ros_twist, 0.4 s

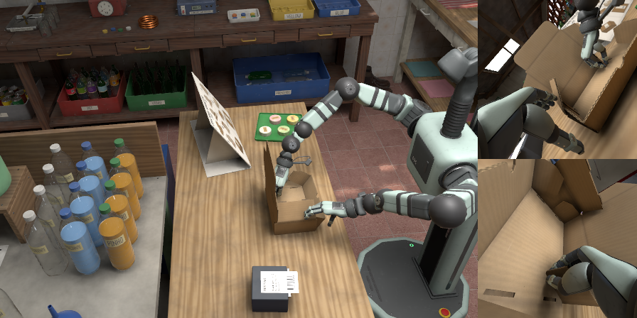R 625 -75 835, 14 -5 -99, 48 88 2, 0, tips 13 33 103, 18 43 104, 3 42 104, -10 41 101. L 518 131 901, 46 -11 -88, -85 25 -47, 81, tips 13 7 104, 17 -88 105, 3 -85 105, -11 -86 102. Base. Camera 831 1120 2069, -4 -75 -65, -99 9 -5

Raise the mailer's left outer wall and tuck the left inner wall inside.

right_twist: {linear: {x: 0.000, y: -0.002, z: 0.000}, angular: {x: 0.00, y: 0.00, z: 0.00}}
right_gripper: {position: 0.000}
right_thumb: {thumb_x: 0.000, thumb_y: 0.000, thumb_z: 0.000}
right_index: {index_x: 0.000, index_y: 0.000, index_z: 0.000}
right_middle: {middle_x: 0.000, middle_y: 0.000, middle_z: 0.000}
right_ring: {ring_x: 0.000, ring_y: 0.000, ring_z: 0.000}
left_twist: {linear: {x: 0.000, y: -0.053, z: -0.002}, angular: {x: -0.01, y: -0.02, z: 0.46}}
left_gripper: {position: 0.079}
left_thumb: {thumb_x: 0.000, thumb_y: 0.000, thumb_z: 0.000}
left_index: {index_x: 0.001, index_y: 0.006, index_z: 0.001}
left_middle: {middle_x: 0.000, middle_y: 0.000, middle_z: 0.000}
left_ring: {ring_x: 0.000, ring_y: 0.000, ring_z: 0.000}
cmd_vel: {linear: {x: 0.000, y: 0.000}, angular: {z: 0.000}}
